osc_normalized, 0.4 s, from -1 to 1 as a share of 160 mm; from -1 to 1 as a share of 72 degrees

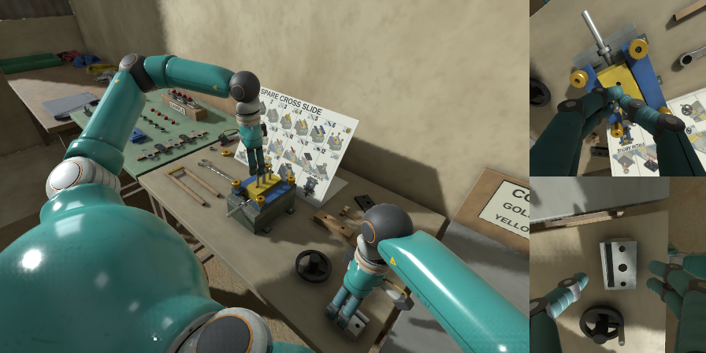R 361 -283 912, 0 0 -100, -99 11 0, 70, tips 0 -45 145, 12 43 147, -12 43 147. L 459 101 1008, 6 -9 -99, 51 86 -4, 0, tips 0 9 146, 12 -2 146, -12 -9 148. Base. Camera 27 -335 1453, 58 54 -61, 69 -72 2

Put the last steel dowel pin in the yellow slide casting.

[0.000, 0.000, 0.000, 0.000, 0.000, 0.000, -0.12, 0.000, 0.000, 0.000, 0.000, 0.000, 0.000, 0.000, 0.000, 0.000, -0.003, -0.002, -0.018, 0.003, 0.006, 0.000, 1.00, 0.000, 0.000, 0.000, 0.000, 0.000, 0.000, 0.000, 0.000, 0.000, 0.000, 0.000, 0.000]
